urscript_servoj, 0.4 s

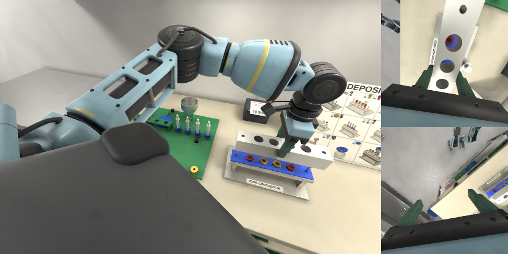R joints 4 131 41 106 -44 98 -141, 349 -314 1305, 0 0 -100, 0 100 0, 110. L joints 120 23 -105 84 104 -82 0, 525 108 1047, -1 0 -100, 85 52 0, 52. Torso joints 481. Base. Head 48 43. Camera 115 62 1409, 49 55 -68, 75 -67 0
servoj([0.0736, 2.2900, 0.7240, 1.8503, -0.7640, 1.7130, -2.4542]) # right
rq_move(0) # right
servoj([2.0960, 0.3933, -1.8399, 1.4697, 1.8198, -1.4331, 0.0086]) # left
rq_move(135) # left
set_torso([0.481])
set_base([0.000, 0.000, 0.0000])
set_head([0.8423, 0.7444])

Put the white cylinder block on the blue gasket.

servoj([0.0703, 2.2958, 0.7262, 1.8390, -0.7634, 1.7149, -2.4592]) # right
servoj([2.0643, 0.3914, -1.8816, 1.4761, 1.7925, -1.3650, 0.0124]) # left
rq_move(163) # left
set_torso([0.480])
set_base([0.000, 0.000, 0.0003])
set_head([0.8409, 0.7447])
